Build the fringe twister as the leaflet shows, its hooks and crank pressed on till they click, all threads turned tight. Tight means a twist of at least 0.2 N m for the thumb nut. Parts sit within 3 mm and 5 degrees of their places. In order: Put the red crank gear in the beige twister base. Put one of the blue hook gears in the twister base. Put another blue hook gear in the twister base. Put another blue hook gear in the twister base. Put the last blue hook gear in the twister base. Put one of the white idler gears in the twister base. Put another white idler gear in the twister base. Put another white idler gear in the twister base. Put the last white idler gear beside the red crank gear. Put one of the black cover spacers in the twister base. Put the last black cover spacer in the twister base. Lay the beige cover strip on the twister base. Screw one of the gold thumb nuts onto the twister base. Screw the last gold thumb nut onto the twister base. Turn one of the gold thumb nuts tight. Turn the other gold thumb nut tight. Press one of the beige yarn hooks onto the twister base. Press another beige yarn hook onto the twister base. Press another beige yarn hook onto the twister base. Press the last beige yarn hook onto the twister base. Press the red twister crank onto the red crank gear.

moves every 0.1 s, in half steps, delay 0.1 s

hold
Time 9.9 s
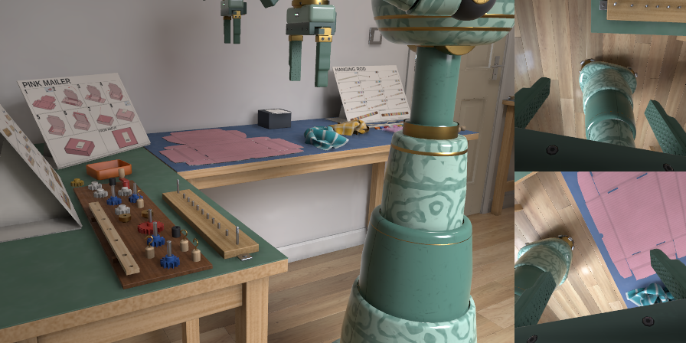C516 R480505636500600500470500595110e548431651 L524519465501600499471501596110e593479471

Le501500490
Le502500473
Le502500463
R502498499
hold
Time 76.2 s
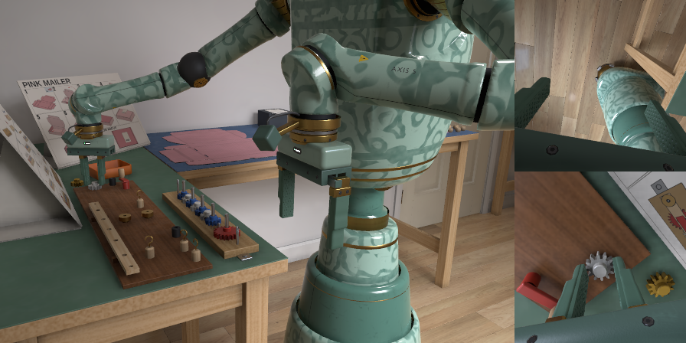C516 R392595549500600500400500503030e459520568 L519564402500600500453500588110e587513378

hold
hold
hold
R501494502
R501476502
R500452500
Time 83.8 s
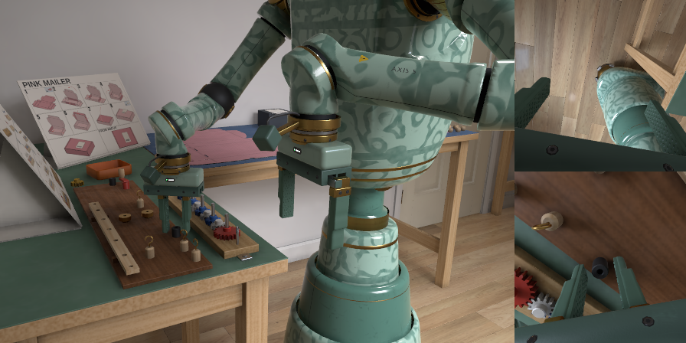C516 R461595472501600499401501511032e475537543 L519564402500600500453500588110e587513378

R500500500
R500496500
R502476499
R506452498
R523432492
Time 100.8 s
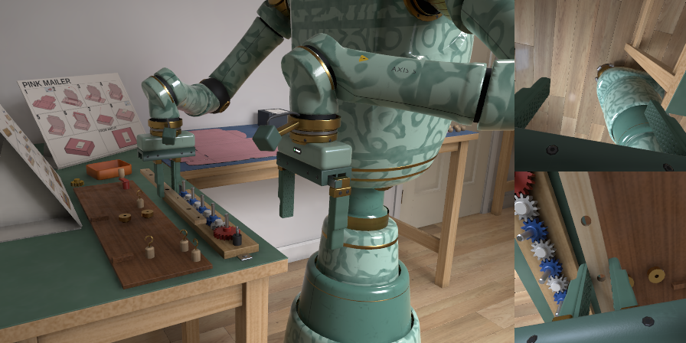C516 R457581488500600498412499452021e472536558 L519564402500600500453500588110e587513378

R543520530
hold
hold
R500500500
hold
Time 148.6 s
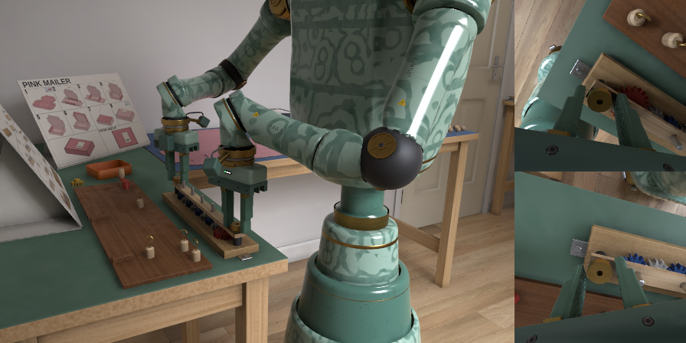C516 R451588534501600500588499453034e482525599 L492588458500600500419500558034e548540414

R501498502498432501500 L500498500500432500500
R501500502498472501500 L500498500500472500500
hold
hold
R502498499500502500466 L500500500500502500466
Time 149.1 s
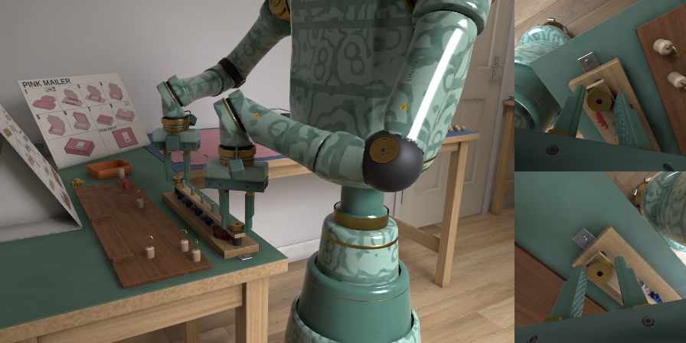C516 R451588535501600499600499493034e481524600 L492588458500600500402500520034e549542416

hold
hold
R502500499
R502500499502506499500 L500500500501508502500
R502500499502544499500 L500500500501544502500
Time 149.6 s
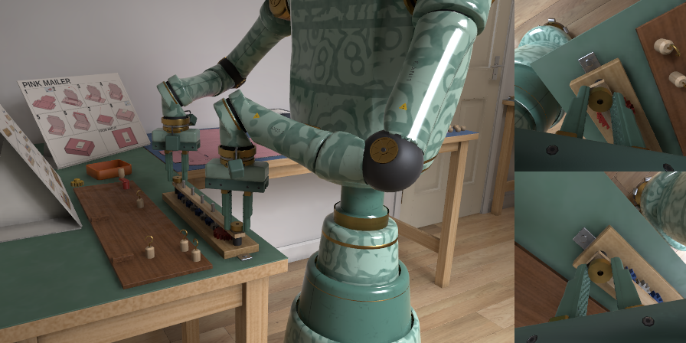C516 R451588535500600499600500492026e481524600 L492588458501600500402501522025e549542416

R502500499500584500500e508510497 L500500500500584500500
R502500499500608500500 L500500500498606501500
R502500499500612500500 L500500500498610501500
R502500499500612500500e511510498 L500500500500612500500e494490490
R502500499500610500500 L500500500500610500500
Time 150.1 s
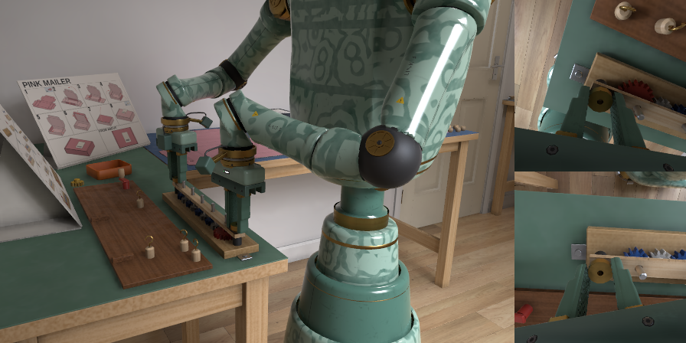C516 R451588535501600500564499423026e482525599 L492588458500600500447500585025e547539413

R502500499500610500500 L500500500498612501500
R500500500500610500500e511510498 L500500500499610503500
R500500500500612500500 L500500500500610500500
R500500500500612500500 L500500500500610500500
R501500502500610500500e510510496 L500500500498612501500
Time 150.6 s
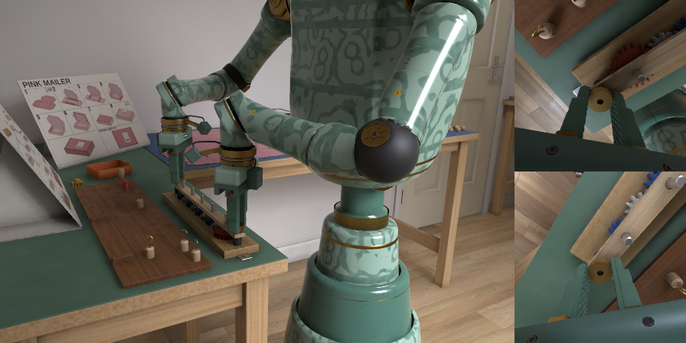C516 R451588534501600499469500405026e485528599 L492588458500600500542500591025e545536410

R501500502500608500500 L500500500498610501500
R501500502501610502500 L500500500498612501500e494494494
R501500502500612500500 L500500500498610501500
R501500502500612500500e512512492 L500500500498610501500
R501500502502612499500 L500500500499612503500
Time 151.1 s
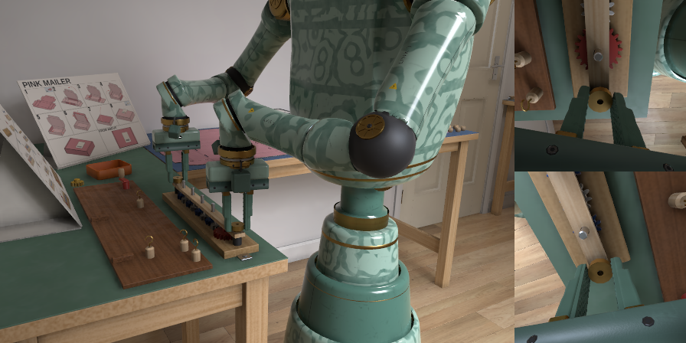C516 R451588534501600499404500474026e487530598 L492588458501600500599499514025e543534408

R503500501502610499500 L500500500499612503500
R503500501502610499500e510512494 L500500500499610503500e496494493
R504500502500610500500 L500500500498610501500
R504500502500610500500e514514491 L500500500499610503500
R504500502502610499500 L500500500499610503500
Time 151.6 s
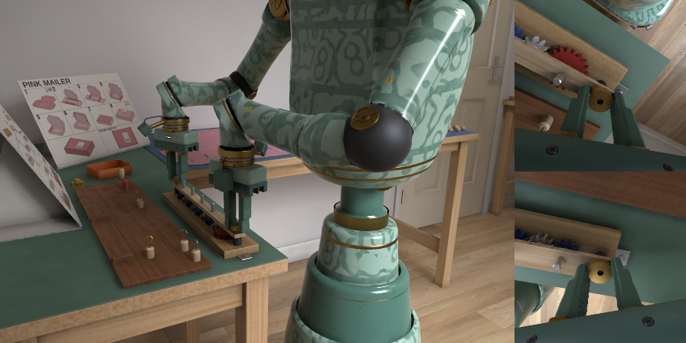C516 R451588534500600499426501567026e489533596 L492588458501600500565500424025e541531406

R504500502501610497500 L500500500499610503500
R504500502501610497500e514514491 L500500500498610501500e498494497
R504500502500610500500 L500500500500610500500
R504500502500610500500 L500500500500610500500
R504500500500610500500e514514489 L500500500498612501500
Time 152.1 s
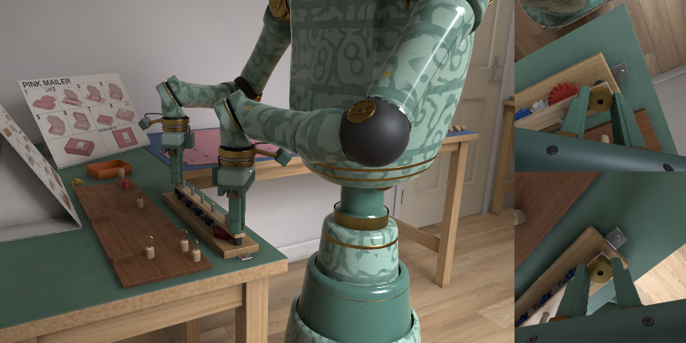C516 R451588534500600499515501599026e493537594 L492588458500600500472500404025e540529405

R503500501502612499500 L500500500498612501500
R499502503502604499500 L500500500500604500500
R499502503500568500500e512510492 L500500500500568500500
hold
R502500503500508500500
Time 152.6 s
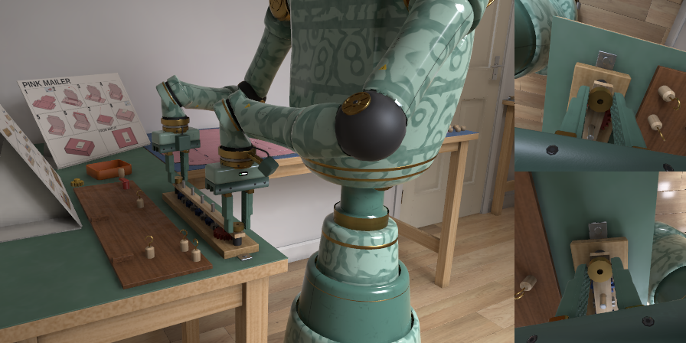C516 R451588534501600499581500559026e495539591 L492588458500600500412500452026e538527404

L500500500500502500500
hold
hold
R502500503502500499510 L500500500500502500510
R502500503502500499509 L500500500500502500509
hold
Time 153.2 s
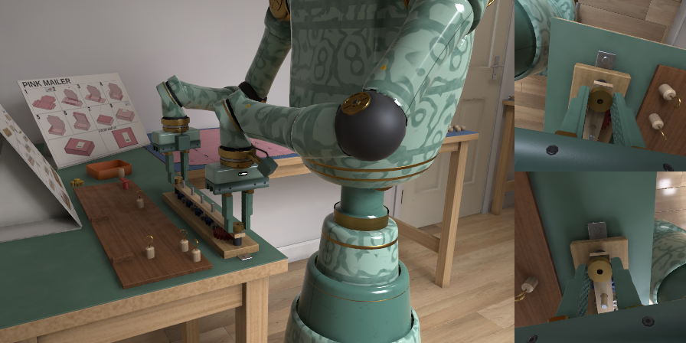C516 R451588534501600499581500558030e496540591 L492588458500600500412500453030e538527404

R500500500
R499496498 L502494499
R500474493500498500500 L502476499
R502452480500494500500 L502454499e492484488
R502454447500480500500 L505428490500496500500e492468477
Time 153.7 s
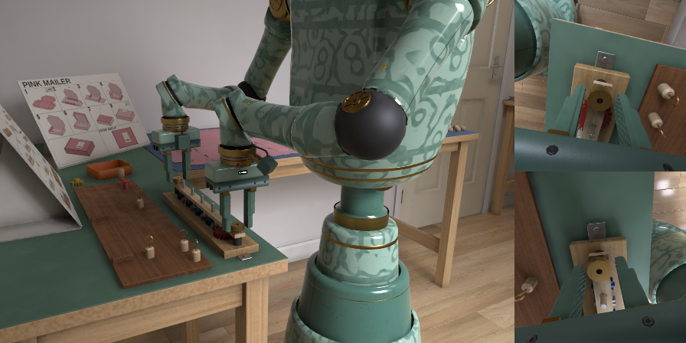C516 R451586534501600499581499558035e495539591 L492586458500600500411500454035e537526403

R502474413500468500500 L513416473500490500500
R502488395500462500500e461518413 L526432443500480500500
R504496391500462500500e470522405 L539458420499470498500
R504498391498462501500e475516405 L545476407499464498500
R502498392498460501500e479510404 L548484403500464500500
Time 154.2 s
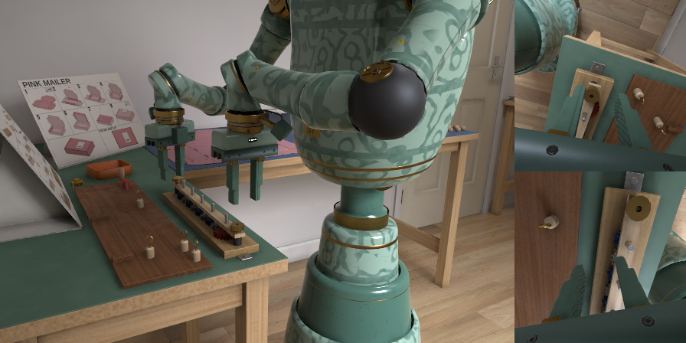C516 R452580513501600500563499578035e484541575 L496570448500600500418500442035e541516391

R502498392498460501500e484504401 L548490403502464499500
R504498391498462501500e489498400 L548492403501464497500
R504498391498462501500e490492402 L547490402499462498500
R503500394497460499500e493486403 L548488403499462498500
R503500394497460499500 L546490409500466500500
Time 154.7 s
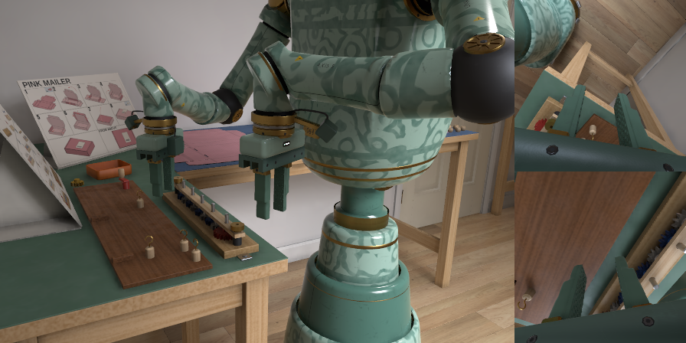C516 R452580485501600500532500595035e479541549 L508567422500600500442500419035e564508377

R503498394498462501500 L542490417500470500500
R503500394498462501500 L529494441500478500500
R503504396498462501500 L515496467499488498500
R502516413497468499500 L506498484499494498500
R501526438497478499500 L505498490500496500500
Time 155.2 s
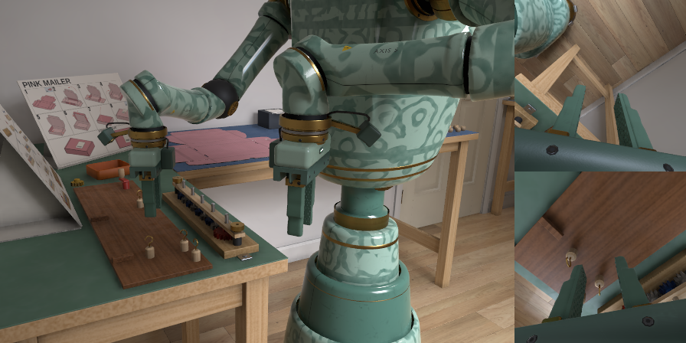C516 R452580457501600501497499600035e477533524 L517565404500600500462500407035e581500373

R501522468497488502500 L504498495
R501508490497496502500
R500502500
hold
hold
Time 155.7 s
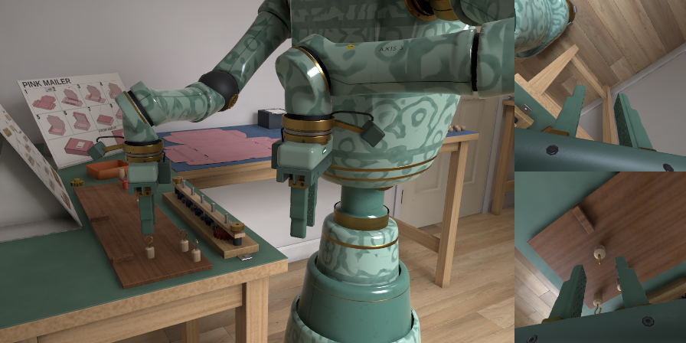C516 R452584448501600500486500599035e478528516 L517564403500600500464500407035e582499372

hold
hold
hold
L501498502
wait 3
R500518500500510500494
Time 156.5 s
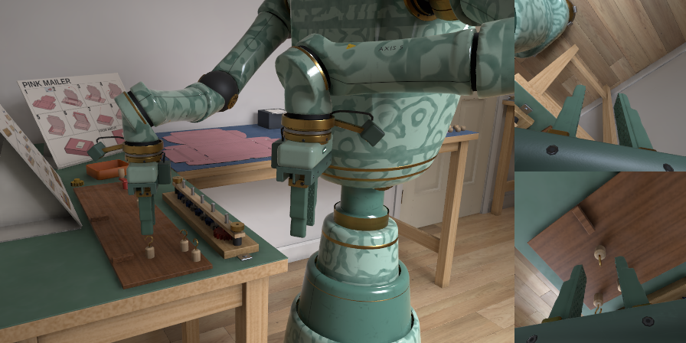C516 R452584448501600499486501599035e478528516 L517564403500600500464500407035e582499372

R500536500502518499500
R500542500502514499500
R498534501500506500500
R498520501
hold
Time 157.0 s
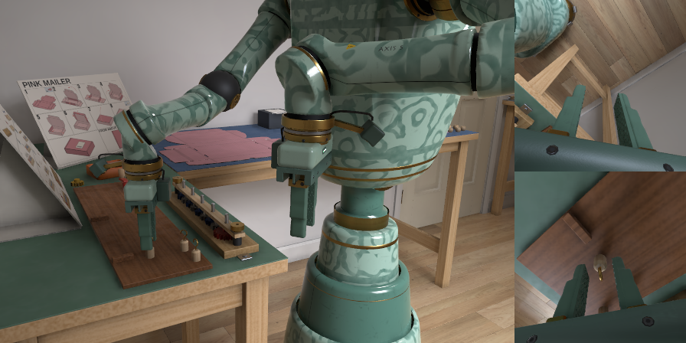C516 R452592448501600500496500600029e479528514 L517564403500600500464500407035e582499372

hold
hold
R501500502500500500471
hold
hold
hold
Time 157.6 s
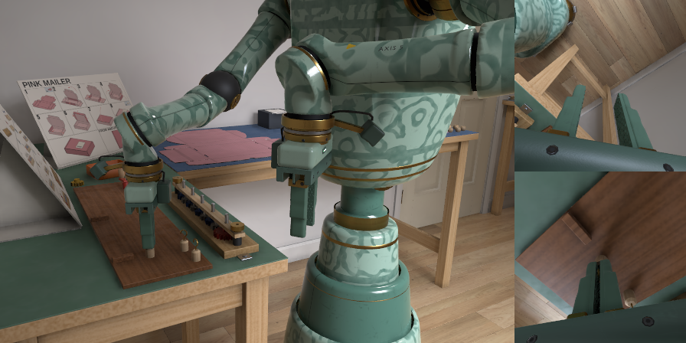C516 R452592448501600500495500600003e479528514 L517564403500600500464500407035e582499372

R500496500
R500476500
R501452502500498500500
R504432507500488500500
R509426514500478500500
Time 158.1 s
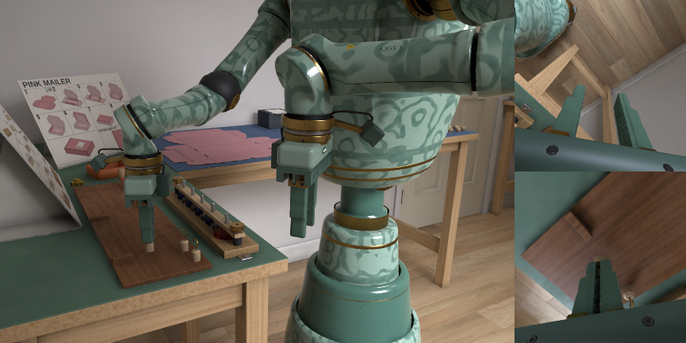C516 R452588448501600500495500600003e479529515 L517564403500600500464500407035e582499372

R513444520500470500500
R517466523502464499500
R517482523502462499500e492508524
R515488524502460499500
R516494525500460500500
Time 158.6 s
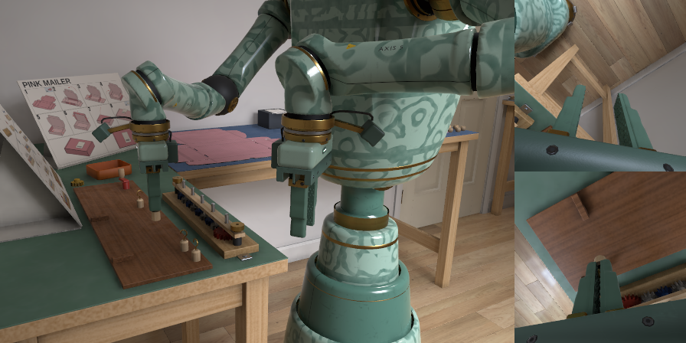C516 R455575453501600499469501595003e477531521 L517564403500600500464500407035e582499372

R518496524500462500500
R518498524502462499500
R515500524502462499500
R514500522499462498500
R515500524500462500500
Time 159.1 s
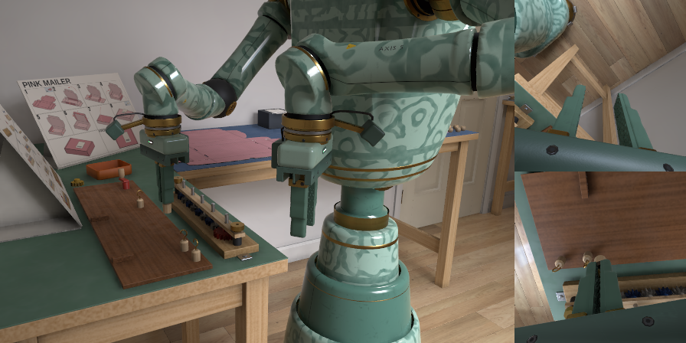C516 R459574459501600500438501578003e476534528 L517564403500600500464500407035e582499372

R517500523500462500500
R517500523500462500500
R515500524502462499500
R515500524502462499500
R517500523500462500500
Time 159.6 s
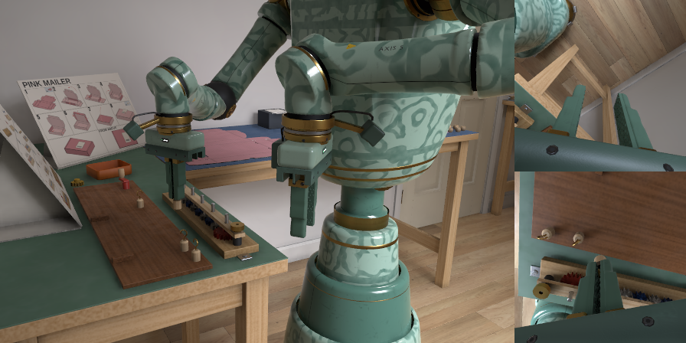C516 R463574465501600500415501552003e476536534 L517564403500600500464500407035e582499372

R515500524500462500500e505510523
R515498524500464500500
R515498524500462500500
R515500524500462500500e490498525
R517500523502462499500e481492526
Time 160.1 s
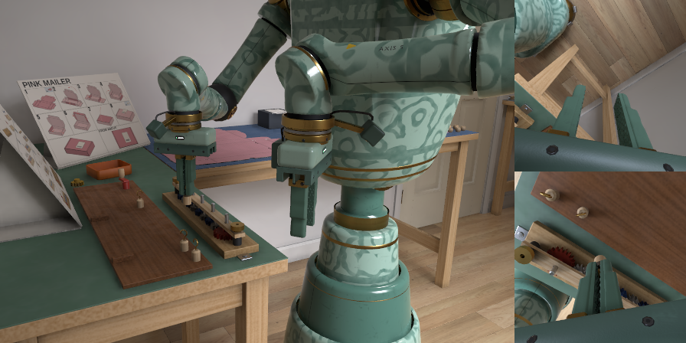C516 R467574471501600499402501520003e476538541 L517564403500600500464500407035e582499372

R517500523502462499500e484494524
R515500524500464500500
R515500524499464498500
R515500524500462500500
R517504523500462500500
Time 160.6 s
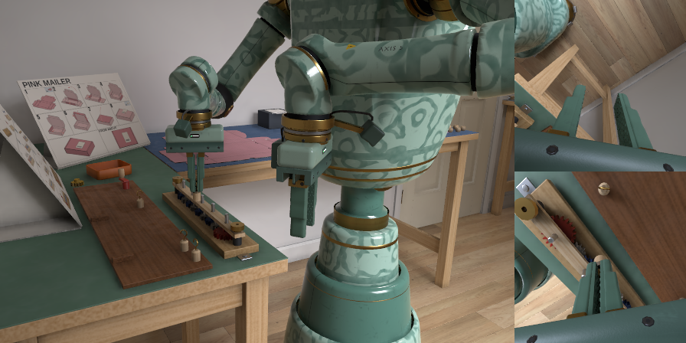C516 R471574477501600499401501486003e474537547 L517564403500600500464500407035e582499372

R517506523500462500500
R516512521500464500500e515512519
R513516520502470499500e518514517
R508512512502482499500
hold
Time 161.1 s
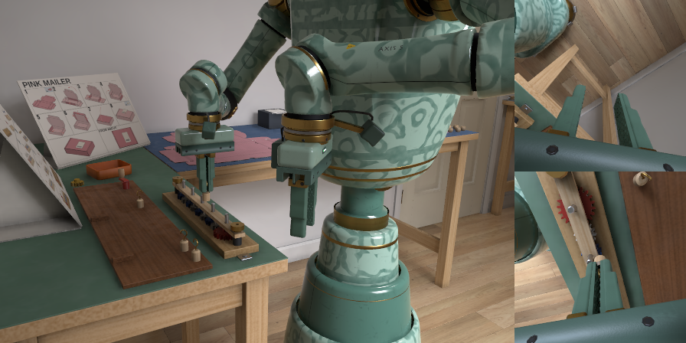C516 R476577482501600500411501455003e477540553 L517564403500600500464500407035e582499372

R500500500
hold
R501500502
R510500508498500501500
R517502513
R515504509
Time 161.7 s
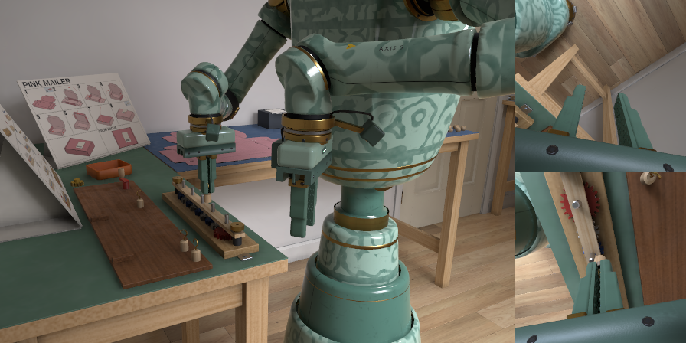C516 R476577483501600500412501452003e477540554 L517564403500600500464500407035e582499372

R508506505
R501510502
R501512502
R501512502
R500510500
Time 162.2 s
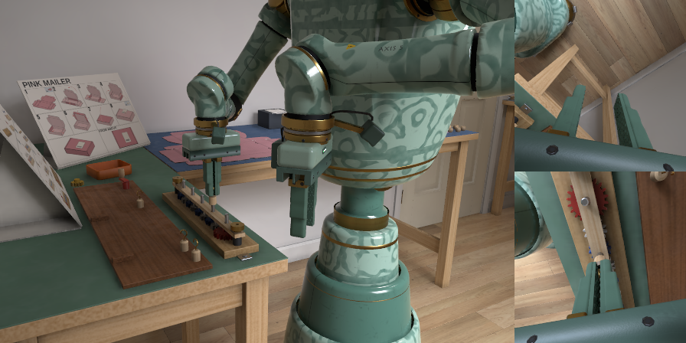C516 R478579485501600499412501452003e479541555 L517564403500600500464500407035e582499372

R500506500
hold
hold
hold
R501506502
R501514502
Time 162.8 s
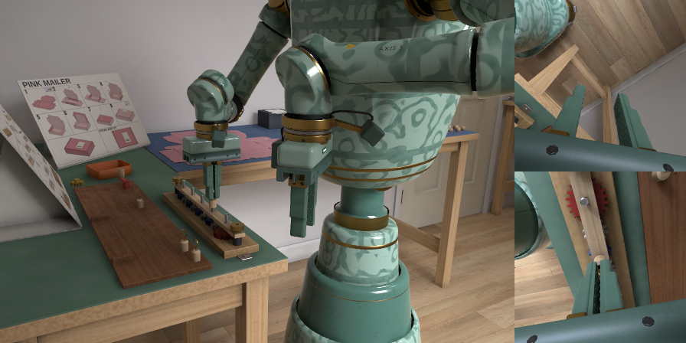C516 R478581485501600499412500453003e480542556 L517564403500600500464500407035e582499372

R500516500
R500518500
R500518500
hold
hold
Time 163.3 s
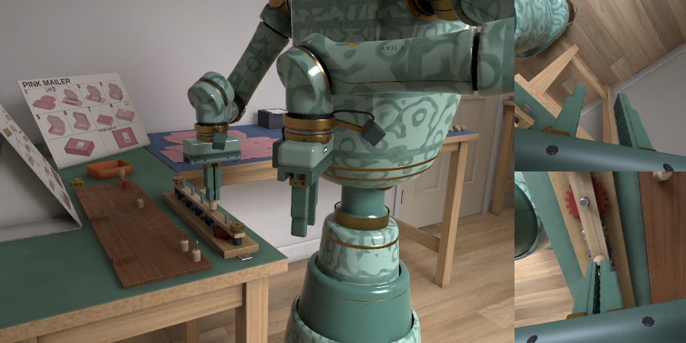C516 R478582485501600499412500452003e481542556 L518564403500600500464500407035e582499372

R499508503
R499500503
R500496500
R500492500501500502500
R501492502
hold
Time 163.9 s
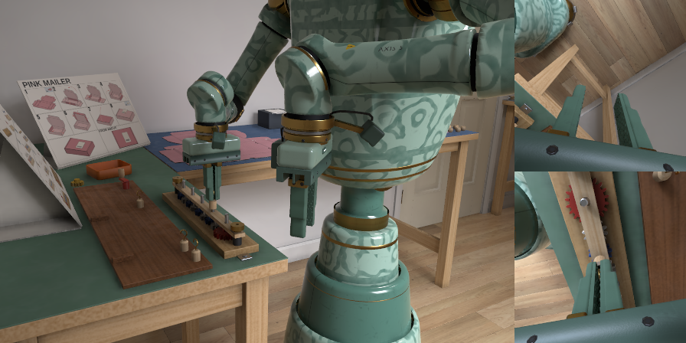C516 R478582485501600499412500452003e480542556 L517564403500600500464500407035e582500372

hold
R500494500500500500523
hold
hold
hold
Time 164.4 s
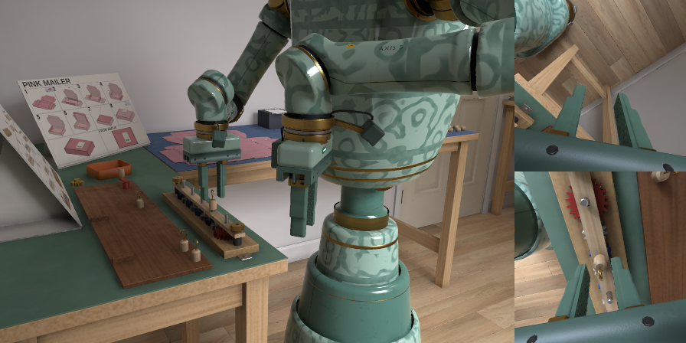C516 R478581485501600499412500452026e480542556 L517564403500600500464500407035e582499372

R501488502e498498497
R500466500e478484495
R498444485e447462479
R497430462e424438456
R495440437e436438429
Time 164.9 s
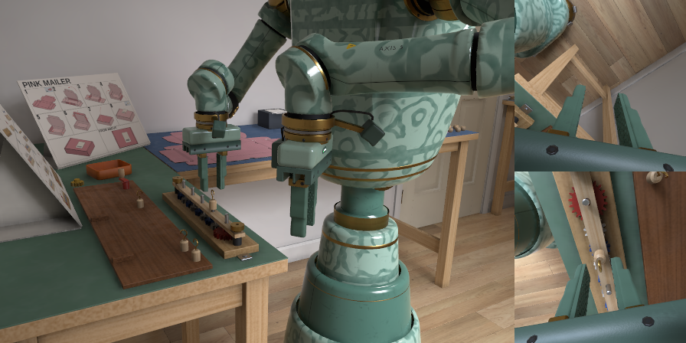C516 R478574484500600499412500452026e475538554 L518564403500600500464500407035e582499372

R493464414
R493486400
R493496396
R492506398
R493518403
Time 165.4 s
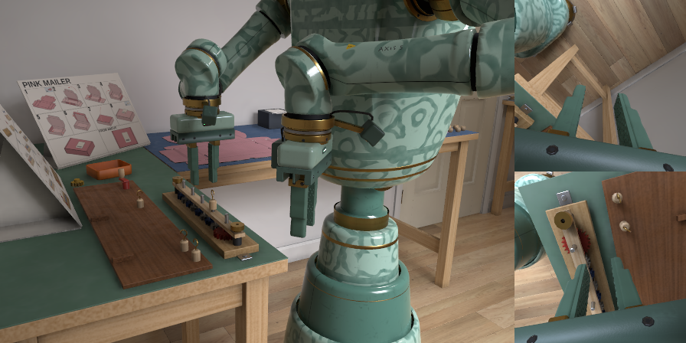C516 R476567462501600500412501452026e468528532 L517564403500600500464500407035e582499372

R494542423
R497570454
R498576482
R500562496
R500536500
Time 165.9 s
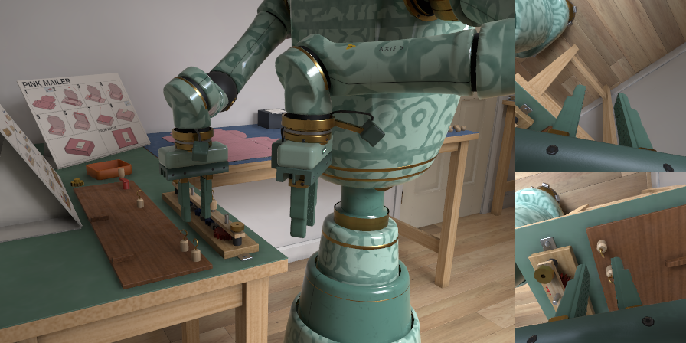C516 R474579445501600500412501452026e478529518 L517564403500600500464500407035e582499372

R500516500
R500504500
hold
hold
R500500500500486500500
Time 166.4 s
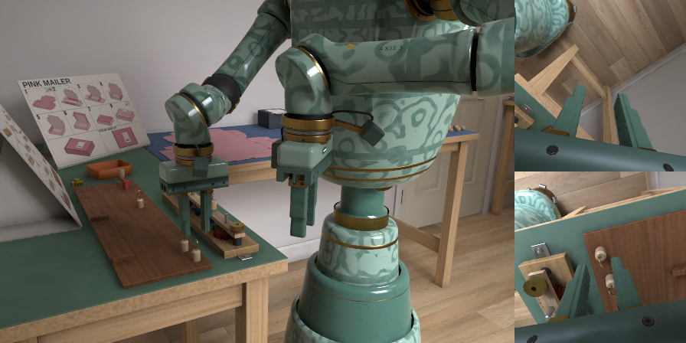C516 R474584445500600499412500452026e479531518 L517564403500600500464500407035e582499372

R500500500500470500500
R501498502500460500500
R501498502500460500500
R500498500500462500500
R500500500500462500500
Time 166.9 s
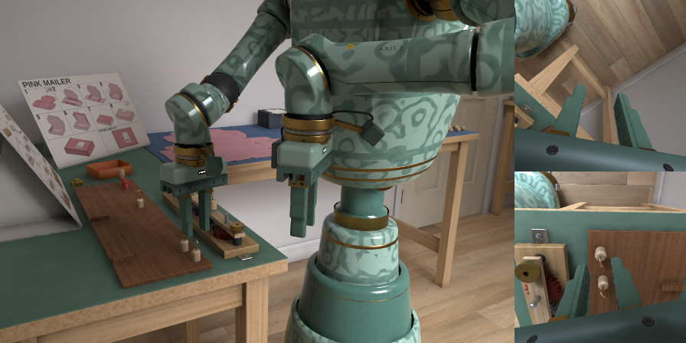C516 R474584445500600499429500430026e478530518 L517564403500600500464500407035e582499372

R500500500500460500500
R501500502500460500500
R499500503500462500500
R498500501500462500500
R500498500500462500500
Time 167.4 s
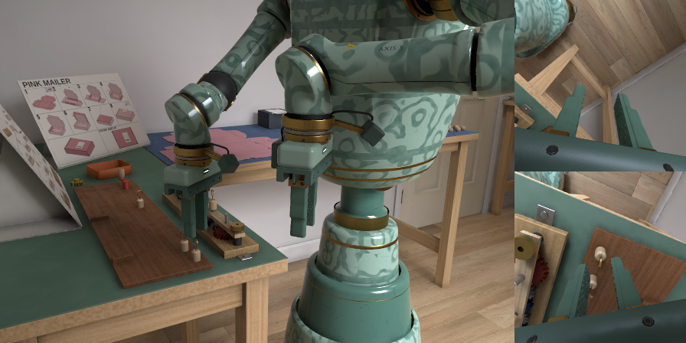C516 R474584445500600500458500409026e477529518 L517564403500600500464500407035e582499372

R500498500500462500500
R501500502500462500500
R501500502500460500500
R500500500500460500500
R500500500500462500500
